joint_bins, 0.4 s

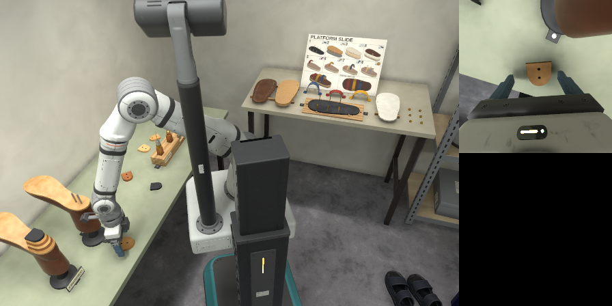R joints -98 41 115 0 23 9, -7 469 32, 0 0 -100, 100 -2 0, 92. Torso joints 516. Base. Camera -763 141 1037, 75 -8 -66, -15 -99 -5

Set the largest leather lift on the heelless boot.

132 137 124 128 123 124 176 128 128 128 128
